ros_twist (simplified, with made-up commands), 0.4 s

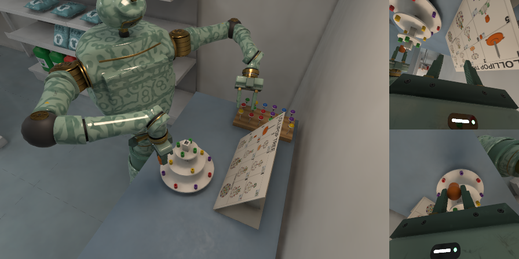R 410 -84 211, 0 0 -100, -100 3 0, 31. L 434 317 285, 50 -54 -68, 73 69 -1, 50. Base. Camera 856 -257 892, -54 39 -74, 58 81 1

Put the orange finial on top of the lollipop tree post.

right_twist: {linear: {x: 0.003, y: 0.181, z: 0.143}, angular: {x: 0.01, y: 0.00, z: 0.50}}
right_gripper: {position: 0.027}
left_twist: {linear: {x: 0.000, y: 0.000, z: 0.000}, angular: {x: 0.00, y: 0.00, z: 0.00}}
left_gripper: {position: 0.050}
cmd_vel: {linear: {x: 0.000, y: 0.000}, angular: {z: 0.000}}
